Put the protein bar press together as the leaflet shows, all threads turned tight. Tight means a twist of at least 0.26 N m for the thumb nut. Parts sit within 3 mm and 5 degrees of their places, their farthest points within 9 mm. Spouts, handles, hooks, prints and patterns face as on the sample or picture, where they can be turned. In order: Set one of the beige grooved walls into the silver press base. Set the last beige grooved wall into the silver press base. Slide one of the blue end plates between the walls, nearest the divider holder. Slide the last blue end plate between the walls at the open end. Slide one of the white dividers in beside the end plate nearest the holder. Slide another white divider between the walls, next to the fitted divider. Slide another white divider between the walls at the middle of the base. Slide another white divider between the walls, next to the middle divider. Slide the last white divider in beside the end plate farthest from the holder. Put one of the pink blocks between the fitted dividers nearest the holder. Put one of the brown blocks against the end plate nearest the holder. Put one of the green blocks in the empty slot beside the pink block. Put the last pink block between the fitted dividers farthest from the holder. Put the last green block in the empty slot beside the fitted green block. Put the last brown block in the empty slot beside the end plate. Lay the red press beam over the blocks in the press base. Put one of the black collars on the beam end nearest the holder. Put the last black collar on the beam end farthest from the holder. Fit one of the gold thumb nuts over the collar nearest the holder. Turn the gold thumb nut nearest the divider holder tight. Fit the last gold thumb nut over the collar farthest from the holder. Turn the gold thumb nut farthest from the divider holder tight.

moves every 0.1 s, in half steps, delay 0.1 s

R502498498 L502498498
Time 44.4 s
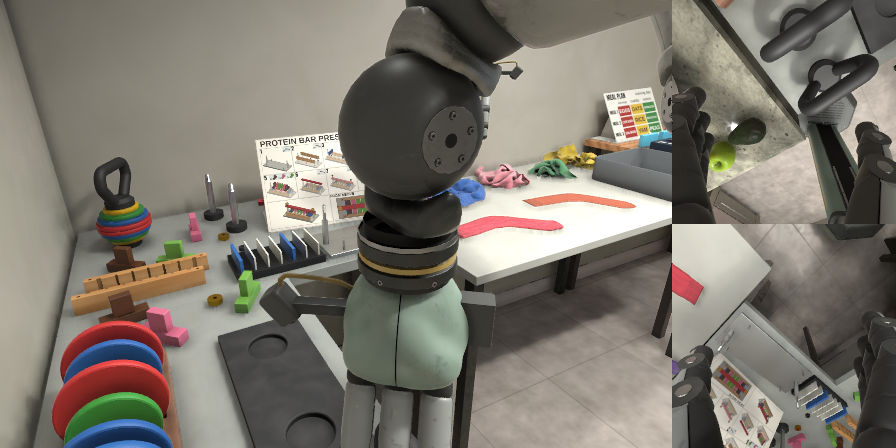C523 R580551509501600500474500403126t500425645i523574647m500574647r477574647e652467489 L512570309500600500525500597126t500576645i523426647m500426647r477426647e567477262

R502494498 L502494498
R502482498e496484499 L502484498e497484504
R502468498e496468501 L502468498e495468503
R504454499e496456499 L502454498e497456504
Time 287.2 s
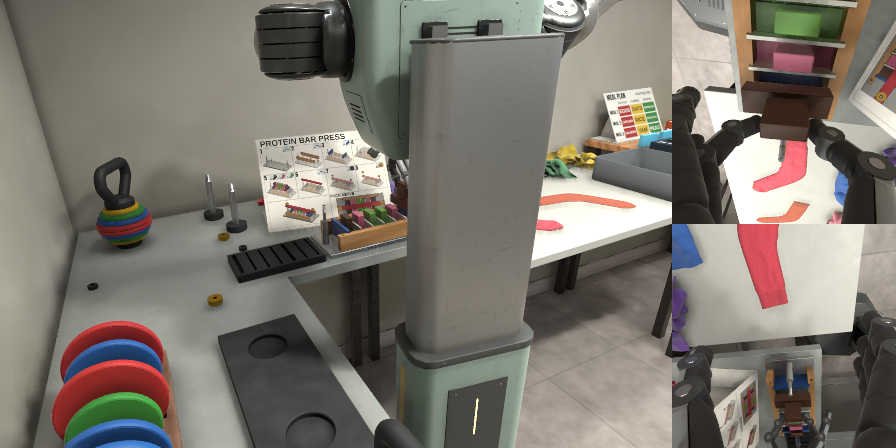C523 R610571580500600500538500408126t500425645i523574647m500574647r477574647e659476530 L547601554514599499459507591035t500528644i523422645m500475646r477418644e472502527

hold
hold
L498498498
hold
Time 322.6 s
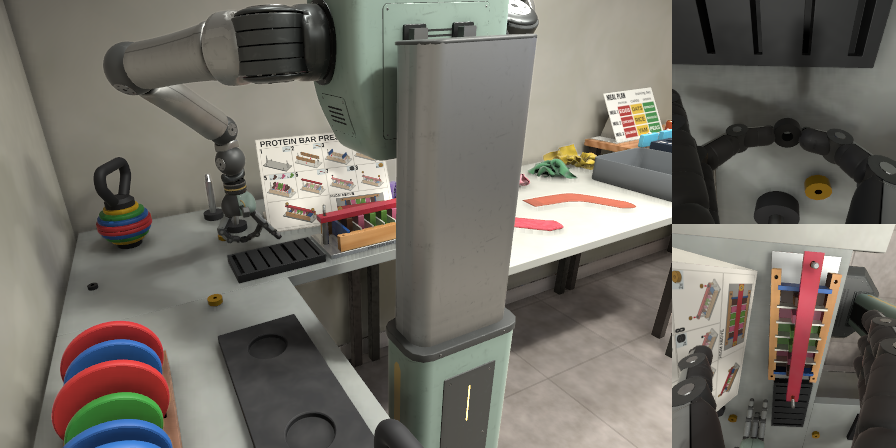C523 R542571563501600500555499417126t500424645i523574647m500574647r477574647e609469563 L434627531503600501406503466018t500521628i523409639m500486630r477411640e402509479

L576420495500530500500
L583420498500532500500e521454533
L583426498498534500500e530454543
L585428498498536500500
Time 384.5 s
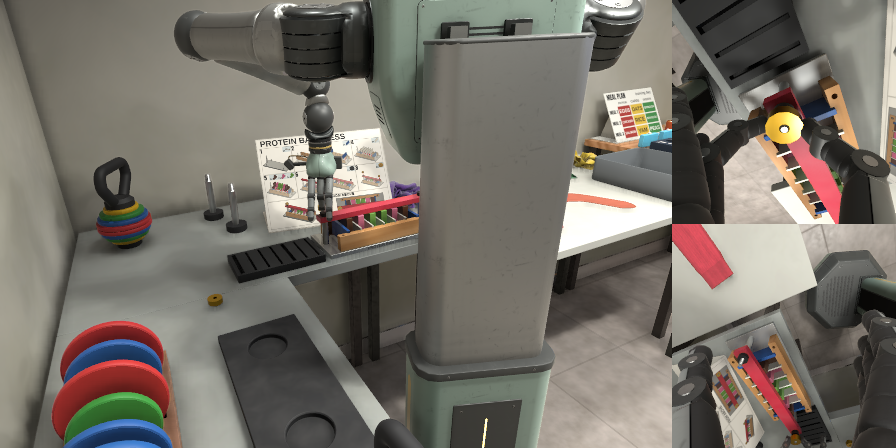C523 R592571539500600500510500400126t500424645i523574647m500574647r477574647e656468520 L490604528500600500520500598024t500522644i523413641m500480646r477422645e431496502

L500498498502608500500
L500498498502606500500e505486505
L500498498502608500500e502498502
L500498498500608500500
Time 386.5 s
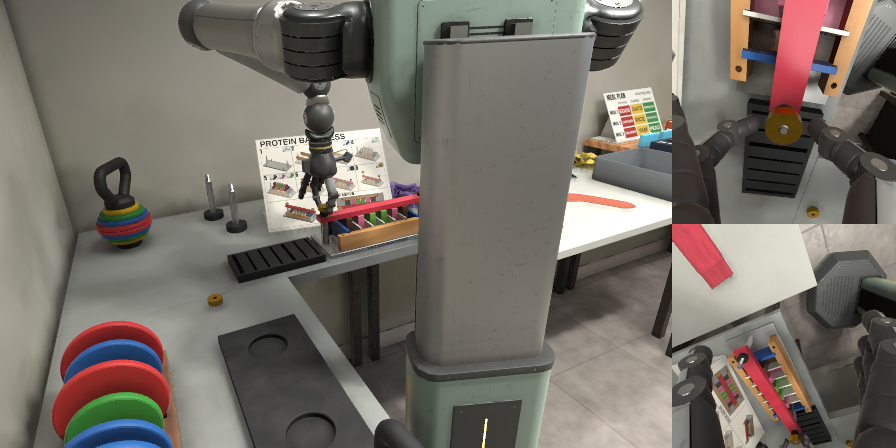C523 R592571538500600500510500400126t500424645i523574647m500574647r477574647e656468520 L490604528499600500551501414043t500531645i523406636m500471646r477406636e433491504

L500498498500432500500r500493494
L499498496500408500500i500494495
L499498496500396500500i500494495r500499499e496510497
L500498498500394500500i500494495r500497497
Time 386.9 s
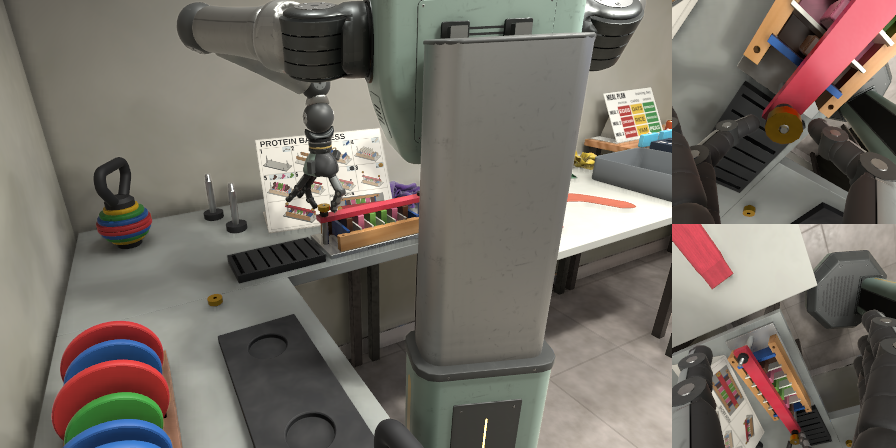C523 R592571539500600500510500400126t500424645i523574647m500574647r477574647e656468520 L489604528499600500589501455043t500531645i523401633m500470646r477400632e432492503

L502500498500392500500i500497497
L500500498500394500500
L500498498500392500500e496512497
L500498498500394500500i500497497
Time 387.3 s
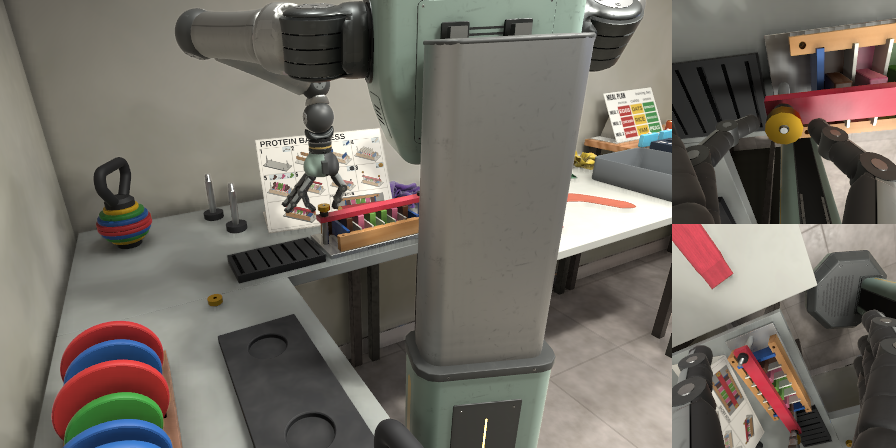C523 R592571539500600500510500400126t500424645i523574647m500574647r477574647e656468520 L489604528499600500594501533043t500531645i523400631m500470646r477400632e431495502

L500498498500396500500
L500498498500394500500e500510500
L500498498500392500500
L500500498500394500500i500497497
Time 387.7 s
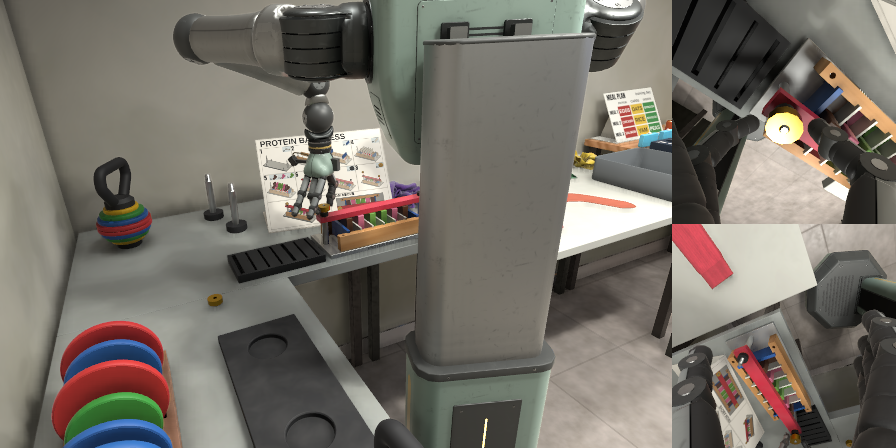C523 R592571538500600500510500400126t500424645i523574647m500574647r477574647e656468520 L490604528499600500542500591043t500531645i523399631m500470646r477400632e430498501

L500500498500394500500e502510500
L501498496500394500500
L502496498500396500500
L500498498500394500500e500510502
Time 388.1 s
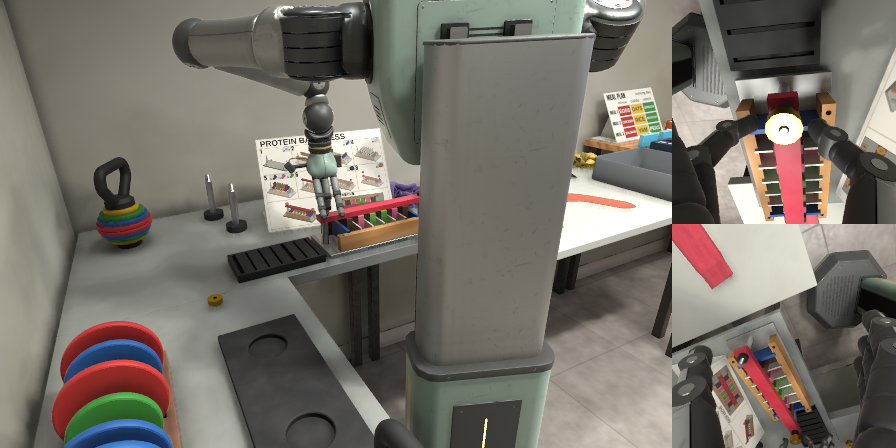C523 R592571539500600500510500400126t500424645i523574647m500574647r477574647e656468520 L490604528499600500465500594043t500531645i523399631m500470646r477400632e430500501

L500500498500392500500
L500500498500392500500
L501500496500394500500e502508502
L500498498500392500500
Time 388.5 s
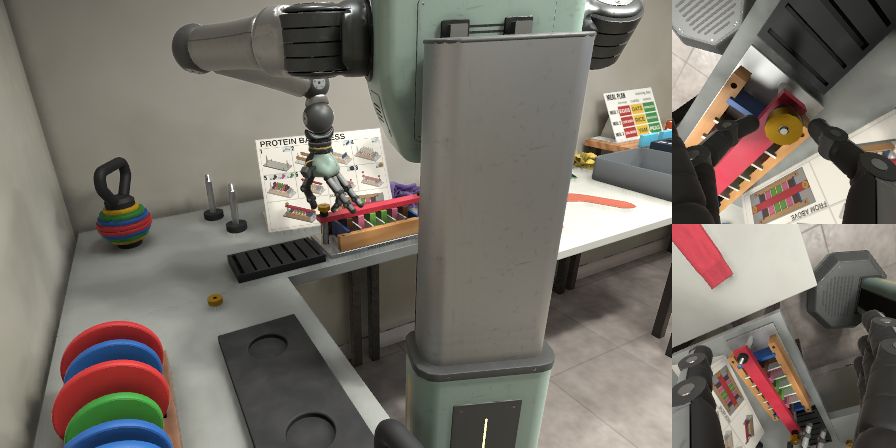C523 R592571539500600500510500400126t500424645i523574647m500574647r477574647e656467521 L489604528499600500408499540043t500531645i523400631m500470646r477400632e429502500

L500498498500394500500
L500498498500396500500
L500498498500396500500e498502500
L500498498500394500500e505486507
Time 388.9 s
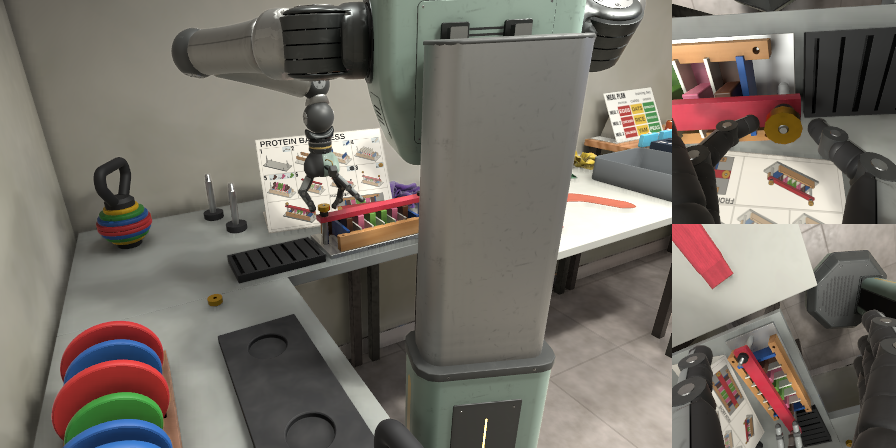C523 R592571538500600500510500400126t500424645i523574647m500574647r477574647e656468520 L489604528499600500408499462043t500531645i523400631m500470646r477400632e429504500

L502498498500392500500
L502498498500394500500i500498498r500497498e502500502
L500500498500394500500t500496500m500504500
L500498498500396500500t500493500m500507500
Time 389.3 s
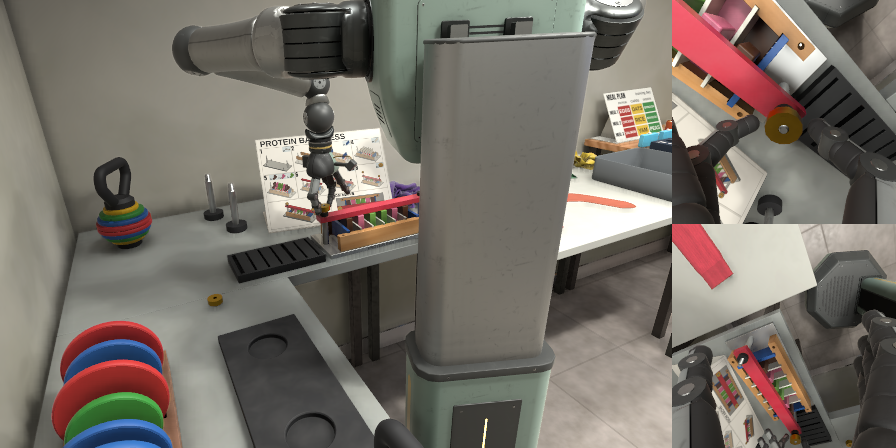C523 R592571539500600500510500400126t500424645i523574647m500574647r477574647e656467520 L490604528499600500463499407043t500531645i523400631m500470646r477399631e429503500

L499500496500412500500t500490500m500510500e500506500
L500498498502436500500t500495499i500498498m500508498r500501500
L502498498500480500500t500484495i500501500m500524491r500505504
L502498498500526498500t500474488i500503502m500539479r500506505
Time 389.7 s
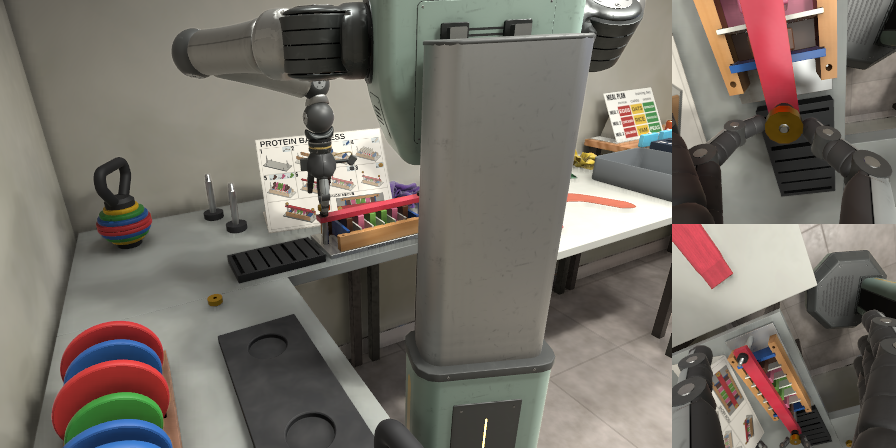C523 R592571539500600500510500400126t500424645i523574647m500574647r477574647e656468520 L489604528499600500519500402030t500525645i523401632m500477646r477399630e429505500

L502498498500566498500t500470485i500505504m500544474r500506505
L502496498500592500500t500470486i500504503m500542476r500506505
L502496498502604500500i500503502r500507505e507488507
L503496496502606500500t500470486i500502501m500543475r500507504
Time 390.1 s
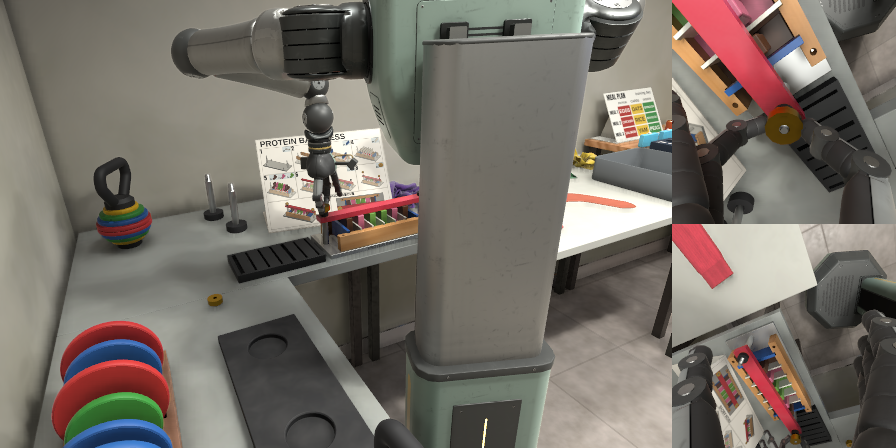C523 R591571539501600500510500400126t500424645i523574647m500574647r477574647e656468520 L489604528499600500467500406025t500522644i523409639m500479645r477406636e429504500

L503496496500608500500i500501500r500507504
L503496496500608500500t500471486r500507504e509488507
L503496496500608500500i500497498m500542476r500507504
L503496496500606502500t500471487r500507504
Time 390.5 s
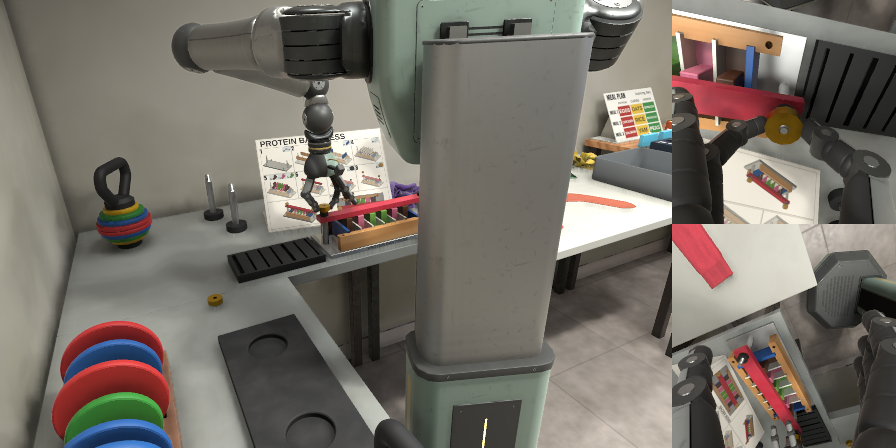C523 R591571539501600500510500400126t500424645i523574647m500574647r477574647e656468520 L489604528500600500409500458025t500522644i523415643m500479645r477414641e429502500

L501496496500608500500r500506503e509488507
L501496496500606500500
L501496496502606500500
L501496496502608500500t500472487i500497498m500541477r500502501
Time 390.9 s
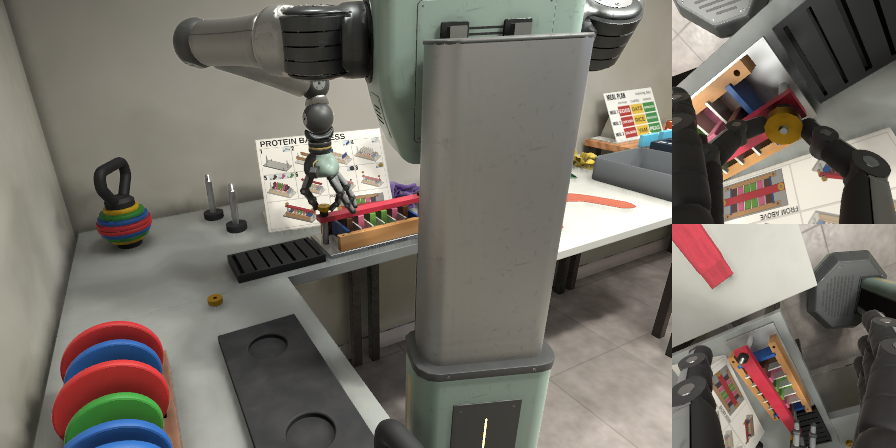C523 R592571539500600500510500400126t500424645i523574647m500574647r477574647e656468520 L490604528499600500407500536025t500522644i523414642m500479645r477421644e430499501

L501496496500606500500e509486507
L501496496500606502500
L501496496500608502500t500473488m500540478
L501496496500606500500e505488505
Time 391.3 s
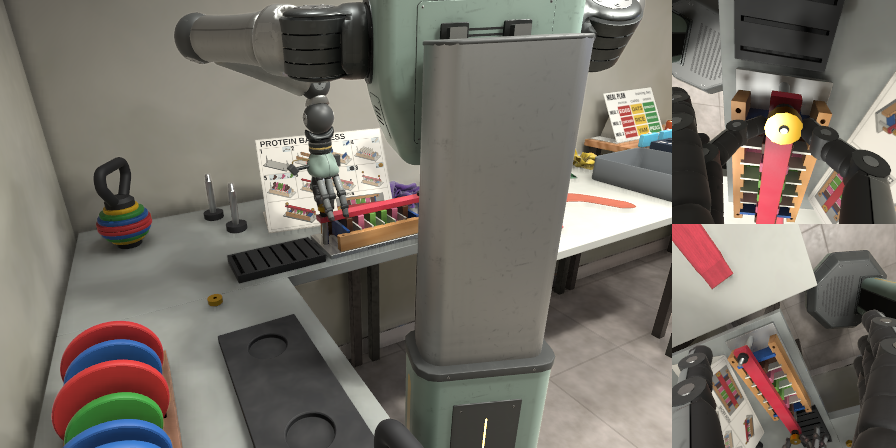C523 R592571539500600500510500400126t500424645i523574647m500574647r477574647e656468520 L490604528499600500461500592025t500522644i523414642m500479645r477422645e431497502

L501496496502606500500
L499496496502606500500
L500498498500606500500e509486507
L500498498500606500500
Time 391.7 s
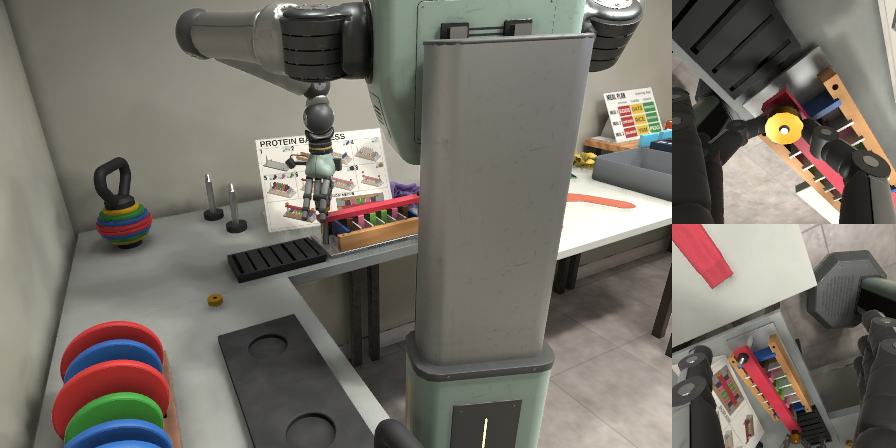C523 R592571539500600500510500400126t500424645i523574647m500574647r477574647e656468520 L490604528499600500539500592025t500522644i523414642m500479645r477422645e432495502

L500496498500606500500m500539479
L500496498500606500500e494508497
L500498498502606500500
L500498498502606500500
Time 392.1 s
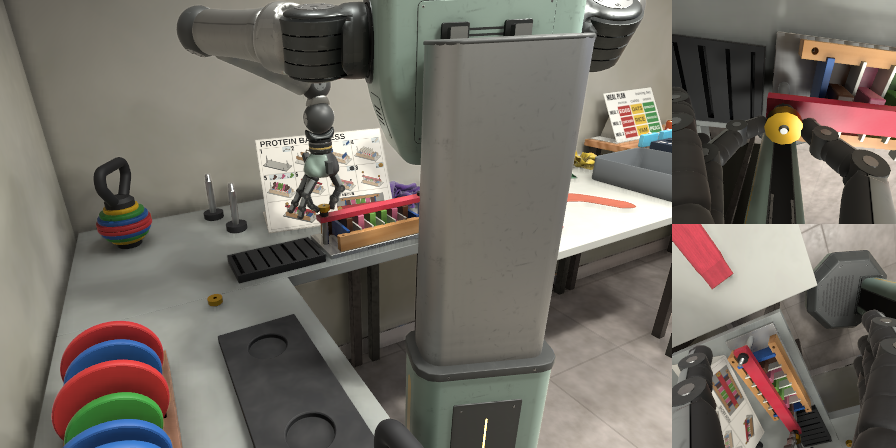C523 R592571539500600500510500400126t500424645i523574647m500574647r477574647e656468520 L490604528499600500593501537025t500522644i523414642m500479645r477422645e432494503

L500496498500608500500t500474488m500538479
L500498498500608500500m500538480e500504500
L500498498500606500500
L500496498500604500500t500478491m500533484
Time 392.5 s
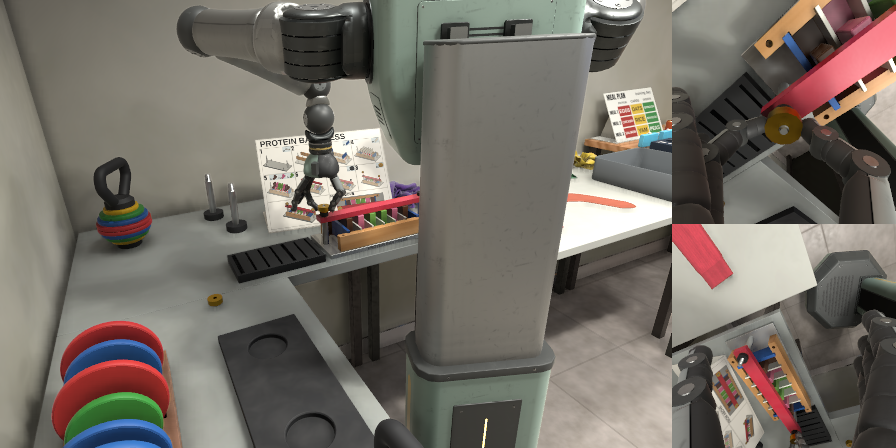C523 R592571538500600500510500400126t500424645i523574647m500574647r477574647e656468520 L489604528499600500591501459025t500522644i523414642m500479645r477422645e432494503

L500498498500590500500t500490497i500499499m500515495
L502498498500566498500t500501500i500499500m500500501
L502496498500538498500m500499500
L500498498500514500500i500499499
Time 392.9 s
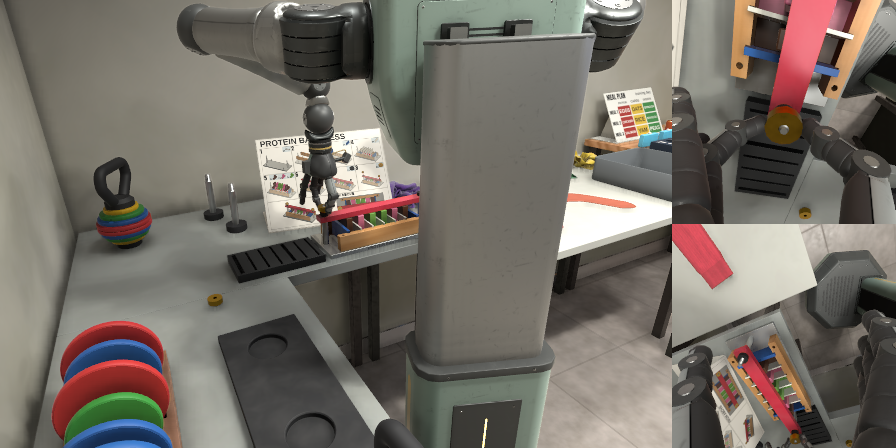C523 R592571538500600500510500400126t500424645i523574647m500574647r477574647e656468520 L490604528499600500552500415029t500524644i523415642m500477646r477422645e432493503

Lt500500499m500500499
Lt500502500i500498499m500499500r500498499
Lt500506500i500495497m500495500r500493497
Lt500507500i500490493m500494500r500484491
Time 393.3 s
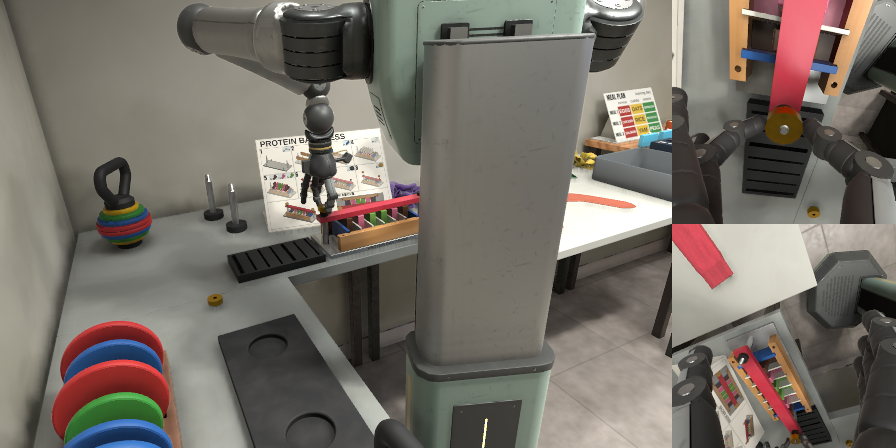C523 R592571539500600500510500400126t500424645i523574647m500574647r477574647e656468520 L489604528499600500550500413031t500525644i523412641m500476646r477422645e433493503

Lt500505501i500490492r500484491
L502498498500496500500i500492494r500487491
L502498498500478500500i500495496r500490492
L500498498500454500500r500496496
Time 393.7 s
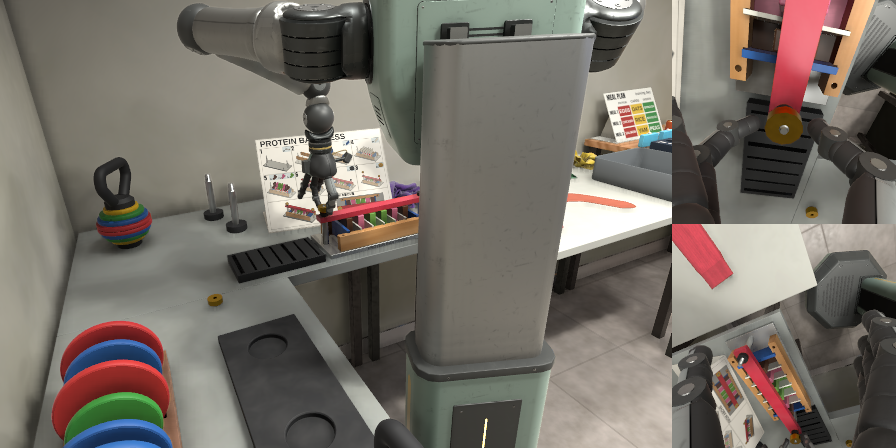C523 R592571538500600500510500400126t500424645i523574647m500574647r477574647e656468520 L490604528499600500553500415042t500531645i523404635m500471646r477404635e433493503

L498498498500426500500i500495496m500500501r500497497
L499500496500406500500i500495495e500510500
L500500498500396500500r500496497
L500498498500392500500i500497497
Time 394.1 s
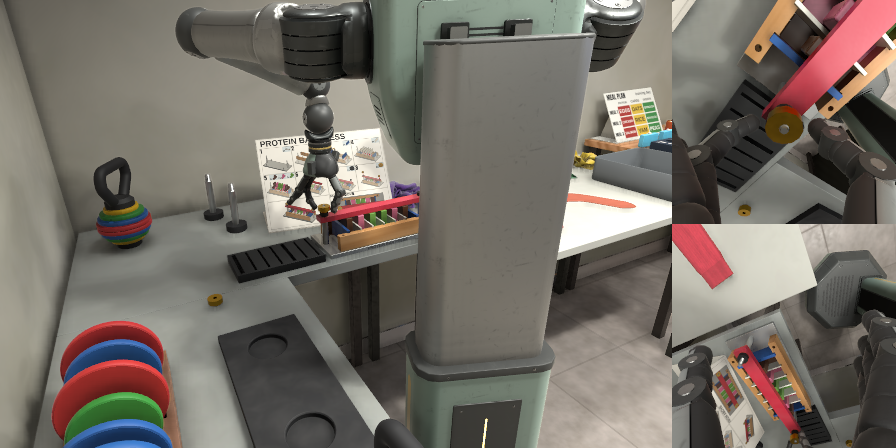C523 R592571539500600500510500400126t500424645i523574647m500574647r477574647e656468520 L489604528499600500591501459043t500531645i523400632m500470647r477405636e432495503

L500498498500394500500i500498498r500495496
L500498498500394500500r500496496e500506500
L500500498500392500500r500496496
L500498498500394500500
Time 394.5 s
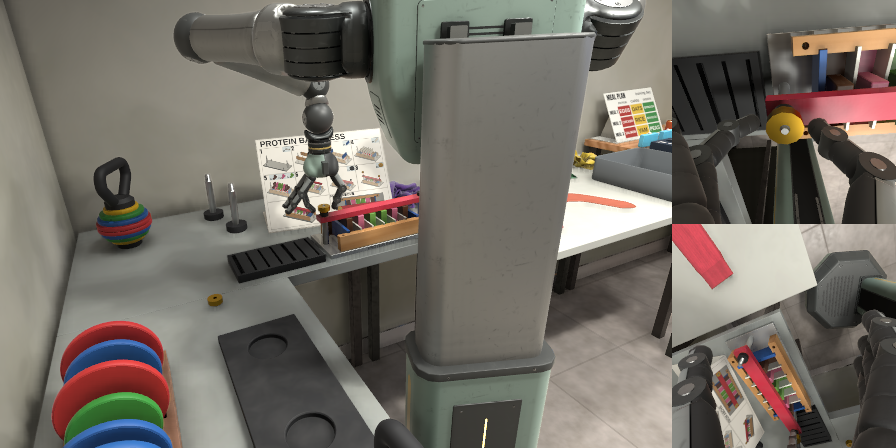C523 R592571539500600500510500400126t500424645i523574647m500574647r477574647e656468520 L489604528500600500593501536043t500531645i523402633m500470647r477401632e431497502

L501498496500394500500i500497498r500498498
L500498498500394502500
Re496502501 L500498498500394500500i500496496e502508502
L502498498500394500500i500497497r500497498
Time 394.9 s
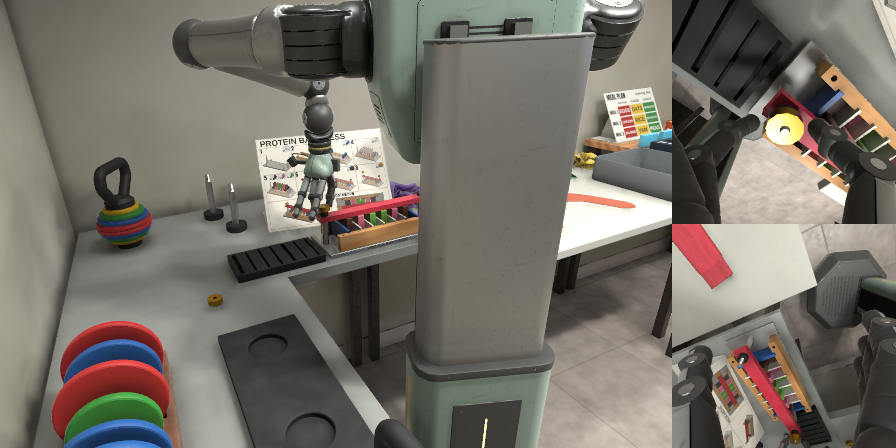C523 R592571538500600500510500400126t500424645i523574647m500574647r477574647e656468520 L489604528499600500538500592043t500531645i523400632m500470647r477403634e430500501

L501500496500394500500
L501500496500394500500r500496496
L500498498500392500500r500496496e502506502
L500498498500394500500r500497497
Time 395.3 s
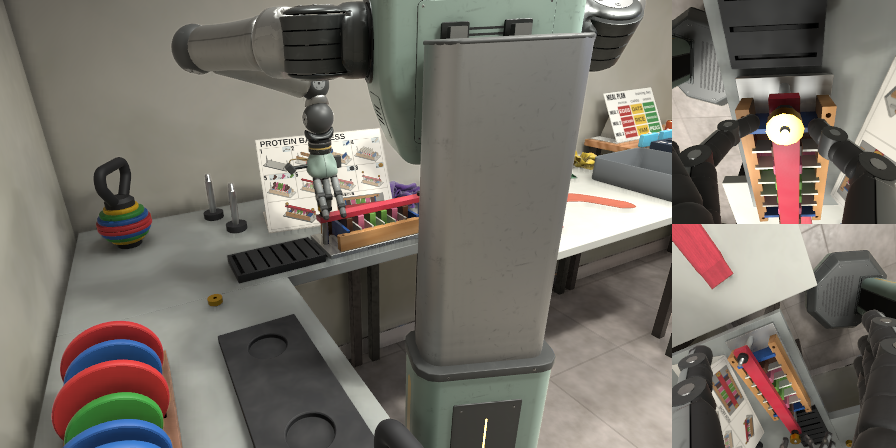C523 R592571539500600500510500400126t500424645i523574647m500574647r477574647e656468520 L490604528499600500460500592043t500531645i523398629m500470647r477400631e429502500

L502498500500394500500
L502498498500394500500
L500498498500394500500e500508500
L499500496500394500500e502498502
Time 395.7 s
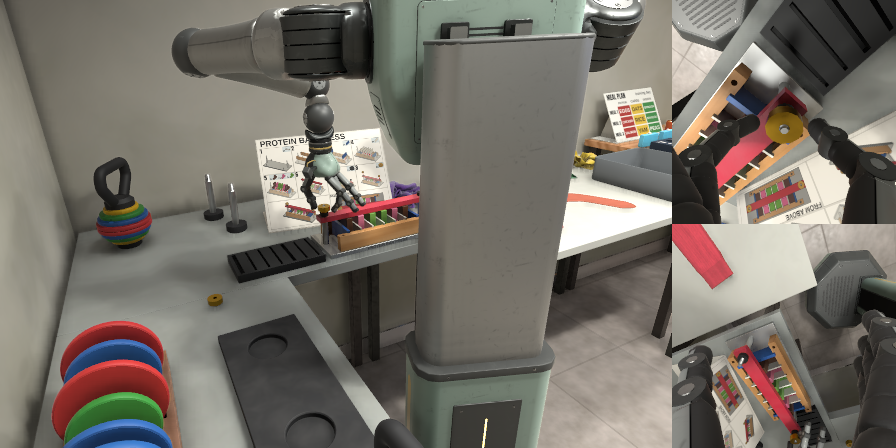C523 R592571539500600500510500400126t500424645i523574647m500574647r477574647e656468520 L490604528499600500407499536043t500531645i523398629m500470647r477398629e429504500

L500498498500392500500e505486507
L502498498500394500500
L502498498500394500500e502504502
L500500498500392500500
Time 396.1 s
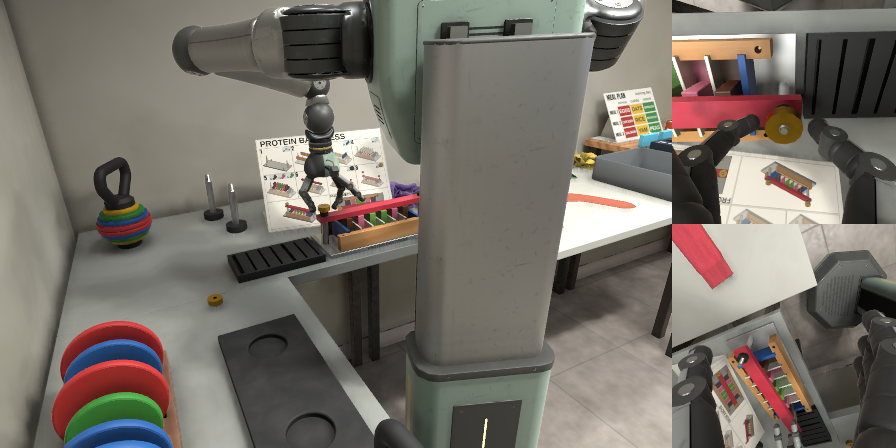C523 R592571538500600500510500400126t500424645i523574647m500574647r477574647e656468520 L490604528499600500409499458043t500531645i523398629m500470647r477398629e429503500

L500498498500394500500
L498498498500396498500t500498500m500502500e500508498
L500498498500394498500t500495500m500506500
L500498498500396500500t500491500
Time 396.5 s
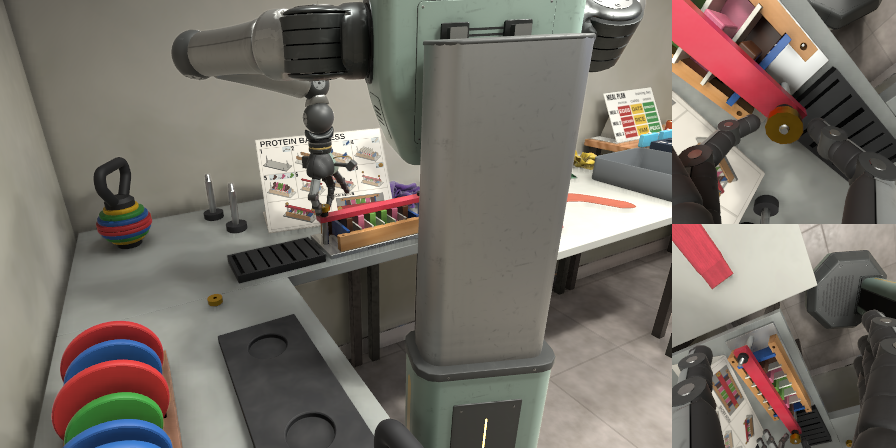C523 R592571539500600500510500400126t500424645i523574647m500574647r477574647e656468520 L489604528499600500467500406041t500530645i523398629m500471647r477398629e429505500

L500498498500416500500t500495500m500506500
L500498498500444500500t500495500m500506500e504502503
L500500498500490500500t500494498i500501501m500509497r500501501
L502500498500534500500t500482494i500505504m500526489r500504503
